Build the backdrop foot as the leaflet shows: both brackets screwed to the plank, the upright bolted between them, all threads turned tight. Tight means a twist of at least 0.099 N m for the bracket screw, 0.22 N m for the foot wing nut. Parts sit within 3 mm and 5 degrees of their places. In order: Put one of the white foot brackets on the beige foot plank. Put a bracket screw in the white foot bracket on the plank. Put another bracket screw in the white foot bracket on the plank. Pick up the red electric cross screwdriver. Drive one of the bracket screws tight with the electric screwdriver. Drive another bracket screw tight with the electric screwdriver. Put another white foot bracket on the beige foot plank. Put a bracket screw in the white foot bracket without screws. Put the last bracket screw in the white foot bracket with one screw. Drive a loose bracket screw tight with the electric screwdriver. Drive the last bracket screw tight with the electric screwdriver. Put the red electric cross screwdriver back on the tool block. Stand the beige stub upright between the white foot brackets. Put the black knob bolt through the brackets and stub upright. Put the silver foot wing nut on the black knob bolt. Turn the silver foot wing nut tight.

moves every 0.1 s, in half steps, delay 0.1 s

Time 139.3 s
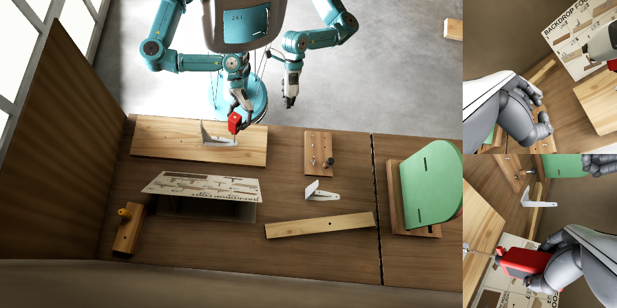C570 R503766375461572442582499443036t516520624i521570625m504571625e430727423 L550753393497600497487502599006t518468606i518438608m506457574e604732459

R500502500
R499502499
R500502497
Rt501533489
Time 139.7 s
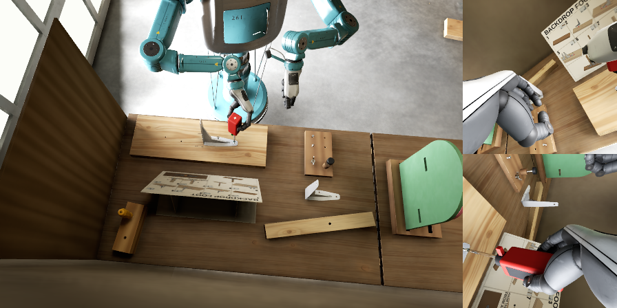C570 R504767375461572442582499443036t516520624i521570625m504571625e430728423 L550753393497600497487502599006t518468606i518438608m506457574e604732459

R501500501
R500502503
hold
hold
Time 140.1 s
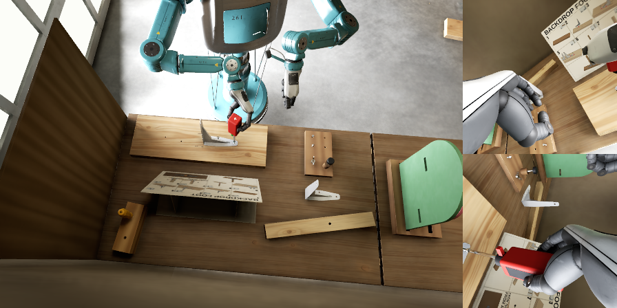C570 R504768375461572442582499443036t515520624i521570625m504571625e430728423 L550753393497600497487502599006t518468606i518438608m506457574e604732459

hold
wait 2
R500506500
R500510500
hold
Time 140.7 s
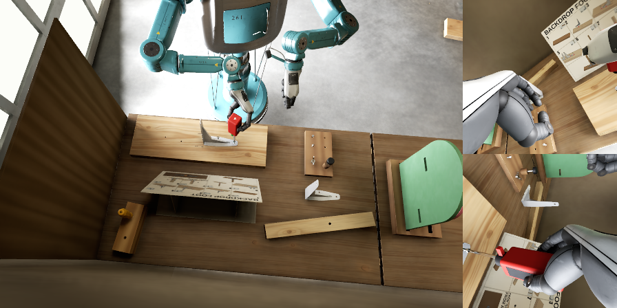C570 R504768375461571442582498443036t515520624i521570625m504571625e430729423 L550753393497600497487502599006t518468606i518438608m506457574e604732459

hold
hold
R499508501
hold
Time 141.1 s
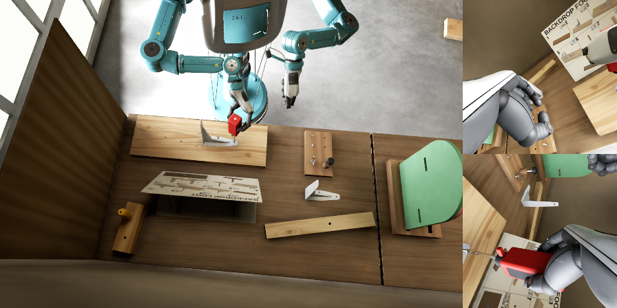C570 R504768375461571441582498443036t514520624i521570625m504571625e430729423 L550753393497600497487502599006t518468606i518438608m506457574e604732459

R499510501
hold
hold
Rt504533490
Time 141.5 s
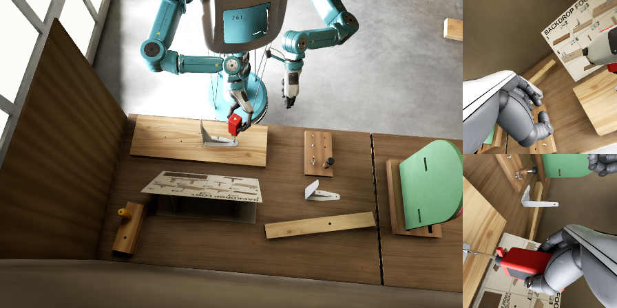C570 R504768375461571441582498443036t514520624i521570625m504571625e430729423 L550753393497600497487502599006t518468606i518438608m506457574e604732459

hold
hold
hold
hold
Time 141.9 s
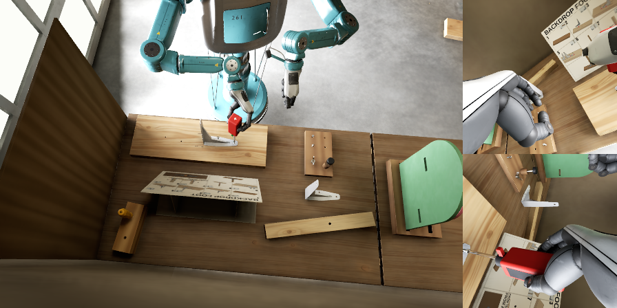C570 R504769375461571441582498443036t514520624i521570625m504571625e430729423 L550753393497600497487502599006t518468606i518438608m506457574e604732459

hold
R499508499
hold
R499508501
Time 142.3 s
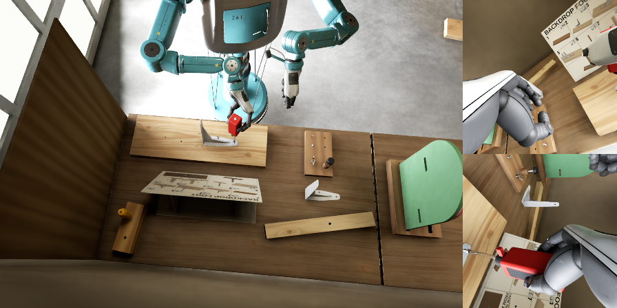C570 R504769375461571441582498443036t514520624i521570625m504571625e430729423 L550753393497600497487502599006t518468606i518438608m506457574e604732459

hold
hold
hold
Rt505533490i499479494
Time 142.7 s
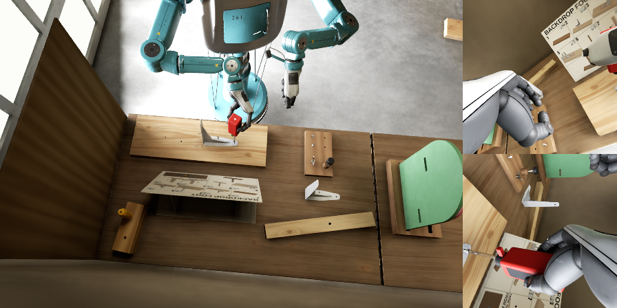C570 R504769375461571441582498443036t514520624i521570625m504571625e430729423 L550753393497600497487502599006t518468606i518438608m506457574e604732459

R500508500
hold
R499508501
R497508500
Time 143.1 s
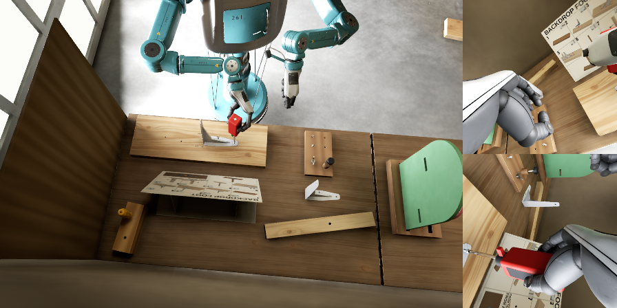C570 R504769375461571442582498443036t515520624i520570625m504571625e430729423 L550753393497600497487502599006t518468606i518438608m506457574e604732459

hold
hold
R500508500
hold
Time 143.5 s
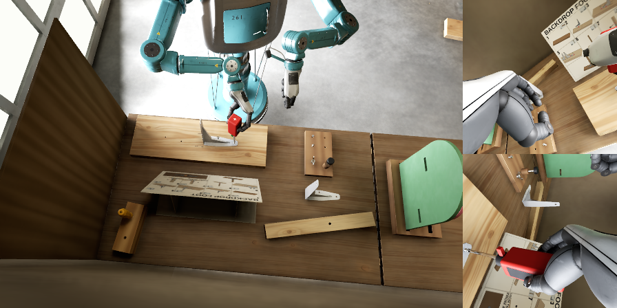C570 R504769375461571442582499443036t515520624i520570625m504571625e430729423 L550753393497600497487502599006t518468606i518438608m506457574e604732459

hold
hold
hold
hold
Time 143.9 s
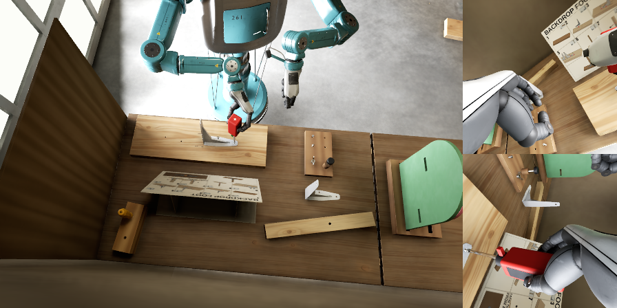C570 R504769375461571442582499443036t515520624i520570625m504571625e430729423 L550753393497600497487502599006t518468606i518438608m506457574e604732459

hold
hold
hold
R500508500
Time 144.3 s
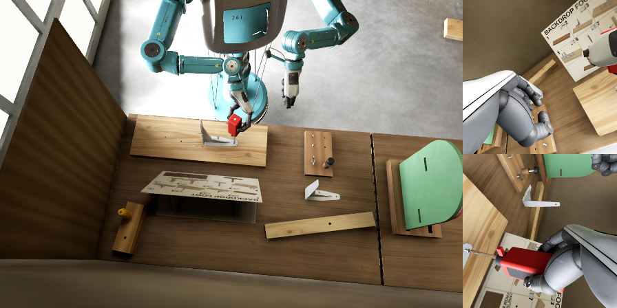C570 R504769375461571442582499443036t515520624i520570625m504571625e430730423 L550753393497600497487502599006t518468606i518438608m506457574e604732459

hold
hold
hold
hold
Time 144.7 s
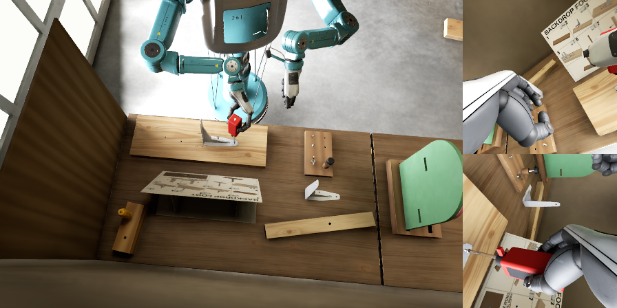C570 R504770375461571442582499443036t515520624i520570625m504571625e430730423 L550753393497600497487503599006t518468606i518438608m506457574e604732459

hold
hold
R500508500
hold
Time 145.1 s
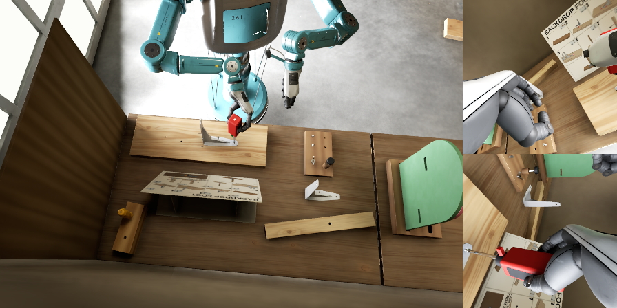C570 R504770375461571442582499443036t515520624i520570625m504571625e430730423 L550753393497600497487502599006t518468606i518438608m506457574e604732459

hold
hold
hold
R499508501
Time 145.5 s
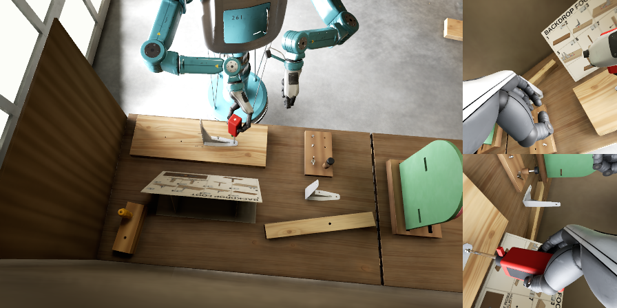C570 R504770375461571442582499443036t515520624i520570625m504571625e430730423 L550753393497600497487502599006t518468606i518438608m506457574e604732459

hold
hold
R499508499
hold
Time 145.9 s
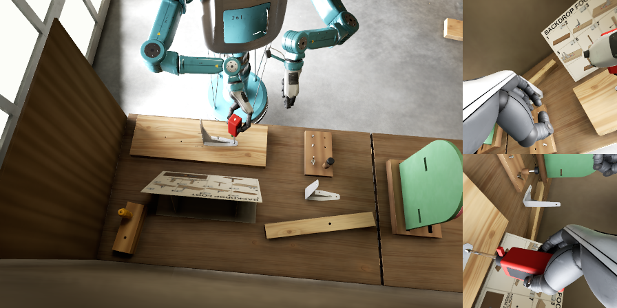C570 R504770375461571442582499443036t515520624i520570625m504571625e430730423 L550753393497600497487502599006t518468606i518438608m506457574e604732459

hold
hold
R500508500
hold
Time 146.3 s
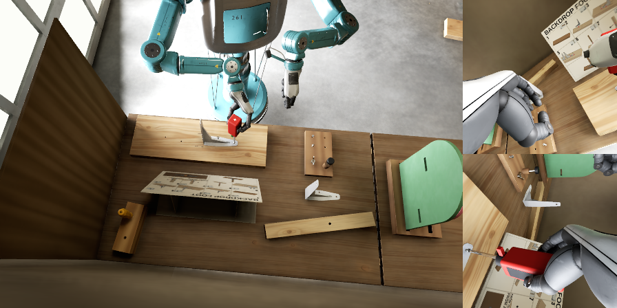C570 R504770375461571442582499443036t515520624i520570625m504571625e430730423 L550753393497600497487502599006t518468606i518438608m506457574e604732459

hold
hold
Rt503533489
R500508500
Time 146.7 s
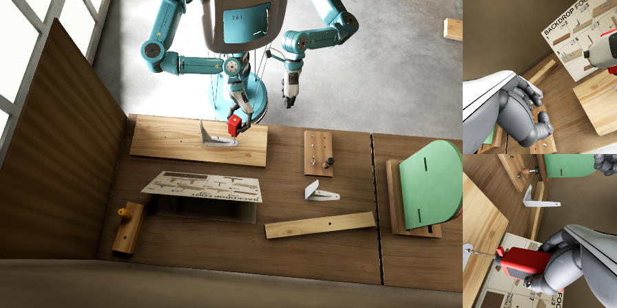C570 R504770375461571442582499443036t515520624i520570625m504571625e430730423 L550753393497600497487502599006t518468606i518438608m506457574e604732459

hold
hold
hold
R499508501
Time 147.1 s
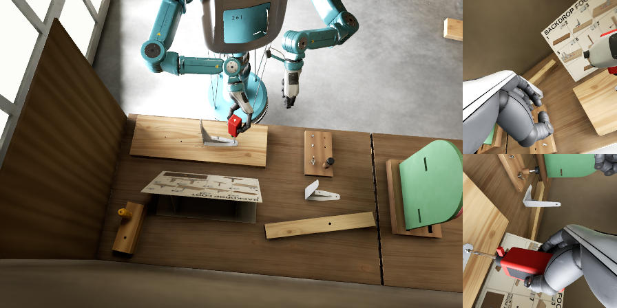C570 R504771375461571442582499443036t514520624i520570625m504571625e430730423 L550753393497600497487502599006t518468606i518438608m506457574e604732459

hold
hold
hold
hold
